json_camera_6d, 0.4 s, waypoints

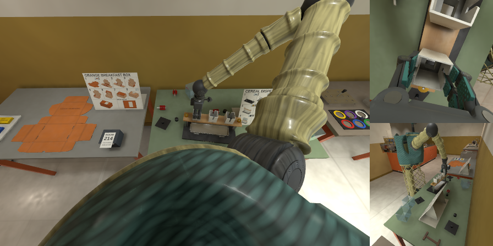R 86 -69 869, 1 54 84, -13 84 -53, 57. Base. Head -34 57. Camera 1635, 0 -54 -84
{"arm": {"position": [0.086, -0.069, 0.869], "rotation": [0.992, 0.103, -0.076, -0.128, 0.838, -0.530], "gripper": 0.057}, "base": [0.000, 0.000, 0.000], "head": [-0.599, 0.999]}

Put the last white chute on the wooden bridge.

{"arm": {"position": [0.086, -0.069, 0.869], "rotation": [0.992, 0.103, -0.076, -0.128, 0.838, -0.530], "gripper": 0.076}, "base": [0.000, 0.000, 0.000], "head": [-0.597, 0.999]}
